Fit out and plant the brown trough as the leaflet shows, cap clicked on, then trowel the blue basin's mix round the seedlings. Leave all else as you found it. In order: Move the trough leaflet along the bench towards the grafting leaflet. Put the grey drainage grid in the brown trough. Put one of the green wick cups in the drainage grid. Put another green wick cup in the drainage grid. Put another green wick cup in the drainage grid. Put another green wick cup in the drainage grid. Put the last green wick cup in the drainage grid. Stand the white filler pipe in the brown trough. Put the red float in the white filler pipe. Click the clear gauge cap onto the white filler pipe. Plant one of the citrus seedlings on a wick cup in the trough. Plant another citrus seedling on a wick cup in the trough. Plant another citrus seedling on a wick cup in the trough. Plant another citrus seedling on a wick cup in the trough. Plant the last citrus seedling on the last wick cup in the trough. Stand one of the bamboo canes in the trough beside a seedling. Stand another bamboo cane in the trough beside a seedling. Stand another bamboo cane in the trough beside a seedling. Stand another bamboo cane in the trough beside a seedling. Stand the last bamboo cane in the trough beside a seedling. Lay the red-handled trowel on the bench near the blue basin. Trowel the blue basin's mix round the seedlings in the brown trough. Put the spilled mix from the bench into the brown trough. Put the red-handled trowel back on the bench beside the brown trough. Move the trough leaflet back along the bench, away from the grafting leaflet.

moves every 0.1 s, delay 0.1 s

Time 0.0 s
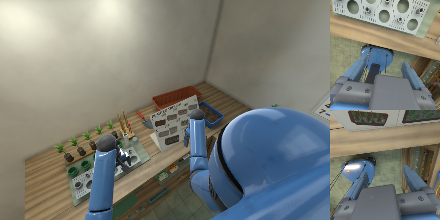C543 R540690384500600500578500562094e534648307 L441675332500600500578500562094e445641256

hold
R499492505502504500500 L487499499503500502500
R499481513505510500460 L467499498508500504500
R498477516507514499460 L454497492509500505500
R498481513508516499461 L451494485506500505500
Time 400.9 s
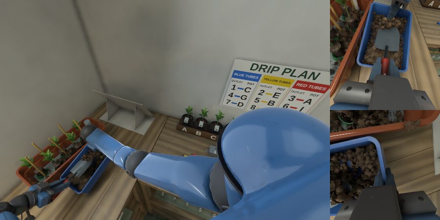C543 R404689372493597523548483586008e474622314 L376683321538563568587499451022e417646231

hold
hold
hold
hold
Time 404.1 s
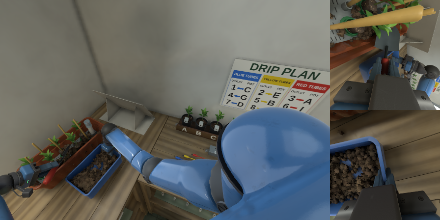C543 R419696366479598499548511587008e488633313 L364667334542558570549421537022e401633244

R529496487483500509500 L504492499502489485500
R525494489483501509500 L503493499502489485500
R518492494483501509500 L503494499502489485500
R512492498482500509500 L504495499503490485500
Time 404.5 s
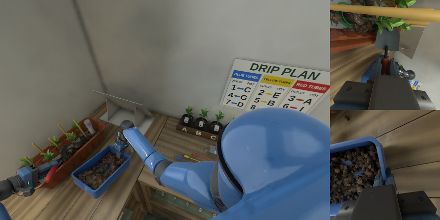C543 R430695361467592477545537581008e500639313 L365664334542547578522412541022e404636241

R507493500482500510500 L504497499503491485500
R503493502483500510500 L503497499504492484500
R502494503484500509500 L502497498504492484500
R502493503483500509500 L502498498504492484500
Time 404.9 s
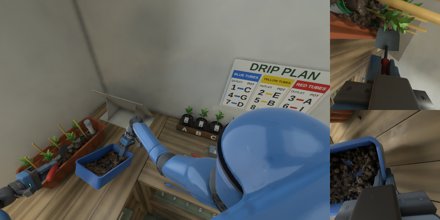C543 R433693362455578456538561570008e502636320 L366663334540533586494408538022e407639237

R503493502483500509500 L502498498505492484500
R503493502485501508500 L502499498504492485500
R502495501490501505500 L502499498502495491500
R501497499497500502500 L501498499
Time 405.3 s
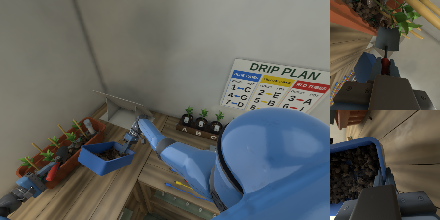C543 R434691363447561441530579554008e501627331 L367663333535519591469410531022e411642234

R500500498505500497500
R499502495511500494500
R498501495514500493500
R499501495514500493500
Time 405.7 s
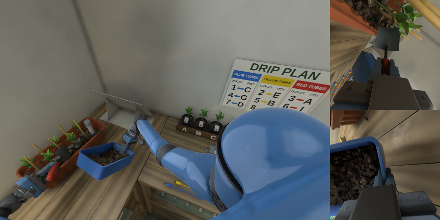C543 R433692362452571449535569563008e502631327 L367663333535519592468410531022e411643233

R499502495513500493500
R499503496512500493500
R496503498513500493500
R491502500513500493500
